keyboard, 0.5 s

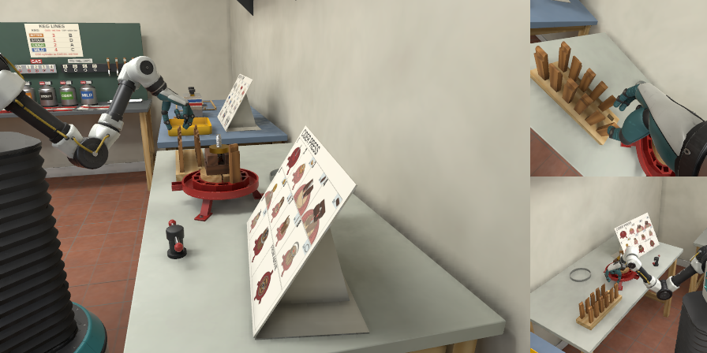R -307 265 1309, -2 100 3, 88 0 47, 40, tips 15 19 124, 24 74 126, 7 74 126, -10 40 66, -21 39 60. Base. Camera 454, 0 33 94, 100 0 0

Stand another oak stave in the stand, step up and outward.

> a2 f24 w17 k1 e13 l1
